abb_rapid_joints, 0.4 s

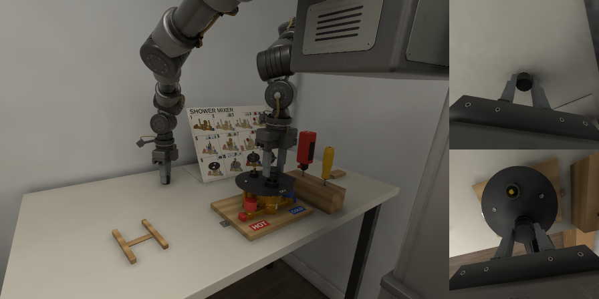R joints 82 -20 -118 108 -68 -15 35, 271 60 143, 0 0 -100, 4 -100 0, 40. L joints 71 11 -128 40 -47 17 2, 613 267 20, 0 0 -100, 77 -64 0, 29. Torso joints 918. Base. Camera -203 495 386, 83 -48 -29, -49 -87 4
T_ROB_R: MoveAbsJ [81.7,-20.2,-118.4,107.7,-67.9,-15.0,34.5], vmax, fine, tool0;
T_ROB_R: g_MoveTo 39.9;
T_ROB_L: MoveAbsJ [71.2,11.0,-128.0,39.5,-47.4,16.7,1.7], vmax, fine, tool0;
T_ROB_L: g_MoveTo 29.3;
Set_torso [918.0];
Set_base [0.0,0.0,0.0];

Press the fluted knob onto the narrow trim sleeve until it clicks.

T_ROB_R: MoveAbsJ [79.2,-19.8,-119.1,105.7,-68.1,-16.4,32.5], vmax, fine, tool0;
T_ROB_R: g_MoveTo 30.8;
T_ROB_L: MoveAbsJ [70.9,10.7,-128.3,38.7,-47.3,17.1,1.6], vmax, fine, tool0;
T_ROB_L: g_MoveTo 20.1;
Set_torso [919.1];
Set_base [0.2,0.0,0.0];
